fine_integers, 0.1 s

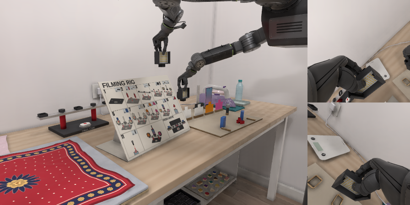R 639 -105 160, 0 0 -100, 100 -1 0, 12, tips 12 25 104, 20 48 106, 5 50 104, -8 33 50, -18 33 46. L 621 100 376, 0 0 -100, -100 5 0, 12, tips 13 -26 104, 20 -50 106, 5 -50 105, -8 -36 47, -19 -36 42. Base. Camera -152 878 356, 71 -67 -22, -68 -73 1
63936,-10476,15979,22357,22068,-8,1157,1197,2525,10403,2046,4841,10589,517,5044,10448,-816,3317,5045,-1766,3271,4578,62130,10000,37596,21609,-22759,20,1177,1304,-2570,10421,2018,-4968,10577,476,-5046,10514,-824,-3629,4661,-1859,-3553,4240,0,0,0

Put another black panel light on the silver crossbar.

64460,-9902,16549,22278,22144,13,0,1372,3681,10055,1908,4106,10362,473,4633,10273,-823,3329,4974,-1729,3267,4459,62141,10030,37625,21612,-22764,11,0,1490,-3677,10113,1891,-4334,10361,458,-4665,10363,-832,-3649,4656,-1833,-3555,4234,2,-2,0
